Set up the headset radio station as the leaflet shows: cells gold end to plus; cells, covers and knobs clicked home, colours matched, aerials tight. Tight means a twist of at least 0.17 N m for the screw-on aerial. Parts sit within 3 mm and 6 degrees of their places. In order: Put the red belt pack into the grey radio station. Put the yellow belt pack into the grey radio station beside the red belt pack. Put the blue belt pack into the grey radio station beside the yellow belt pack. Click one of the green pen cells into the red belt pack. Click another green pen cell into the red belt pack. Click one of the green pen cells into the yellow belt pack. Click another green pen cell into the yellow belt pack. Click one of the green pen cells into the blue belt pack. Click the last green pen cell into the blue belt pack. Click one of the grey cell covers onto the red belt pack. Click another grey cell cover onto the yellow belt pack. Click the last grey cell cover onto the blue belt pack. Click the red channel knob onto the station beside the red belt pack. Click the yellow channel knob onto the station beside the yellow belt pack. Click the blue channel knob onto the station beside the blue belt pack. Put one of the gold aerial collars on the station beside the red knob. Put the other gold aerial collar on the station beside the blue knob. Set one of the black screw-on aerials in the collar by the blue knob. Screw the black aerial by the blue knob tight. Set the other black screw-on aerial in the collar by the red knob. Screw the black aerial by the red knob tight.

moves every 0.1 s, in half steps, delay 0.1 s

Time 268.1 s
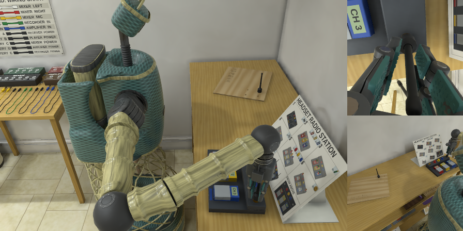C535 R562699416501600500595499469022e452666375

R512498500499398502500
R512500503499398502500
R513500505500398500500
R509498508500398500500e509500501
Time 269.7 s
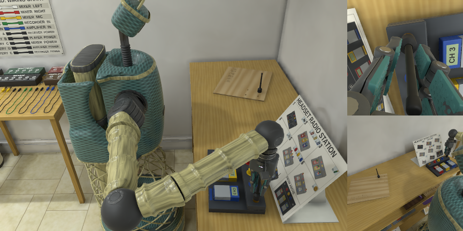C535 R565699422499600500406499533022e457664376

R486498504500398500500
R487498502500400500500
R489500498500398500500e494512499
R489500496500398500500
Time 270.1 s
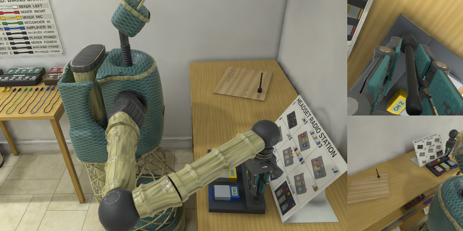C535 R562698422499600500409499458022e455665376

R490500494500400500500
R492498493500400500500
R495498493499400502500
R496498491499402502500
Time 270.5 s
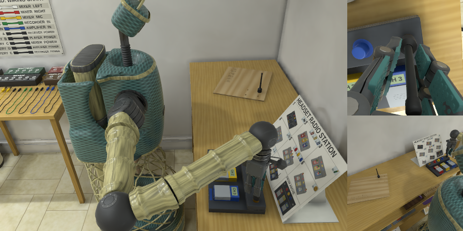C535 R561698420499600500463499407022e453666375

R497498489500404500500
R498500492500418500478
R499500497500454500500
hold
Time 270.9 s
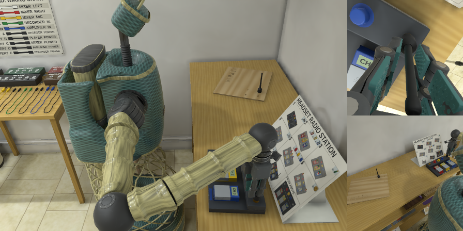C535 R560699419500600500517500402009e452666375

hold
hold
hold
R500498507500542500500
R501498510500582500500
